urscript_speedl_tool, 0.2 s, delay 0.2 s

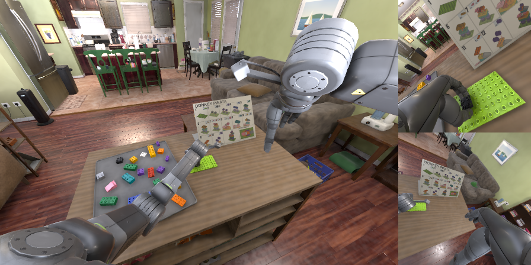R 186 234 316, 0 100 0, 43 0 90, 96, tips 15 -12 123, 21 106 124, 4 106 125, -13 107 122, -28 104 102. L -16 635 589, 4 100 2, 34 1 -94, 25, tips 14 -25 124, 22 -64 126, 6 -65 125, -10 -42 56, -22 -42 51. Base. Camera 662, 0 59 81, 100 0 0

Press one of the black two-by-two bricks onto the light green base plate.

speedl(in_tool([0.000, 0.000, 0.000, 0.00, 0.00, 0.00]), a=5) # right
rq_move(0) # right
set_thumb([0.000, 0.000, 0.000]) # right
set_index([0.000, 0.000, 0.000]) # right
set_middle([0.000, 0.000, 0.000]) # right
set_ring([0.000, 0.000, 0.000]) # right
set_little([0.000, 0.000, 0.000]) # right
speedl(in_tool([0.000, 0.000, 0.000, 0.01, -0.03, 0.01]), a=5) # left
rq_move(228) # left
set_thumb([0.000, 0.000, 0.000]) # left
set_index([0.000, 0.000, 0.000]) # left
set_middle([0.000, 0.000, 0.000]) # left
set_ring([0.000, 0.000, 0.000]) # left
set_little([0.000, 0.000, 0.000]) # left
set_base([0.000, 0.000, 0.00])
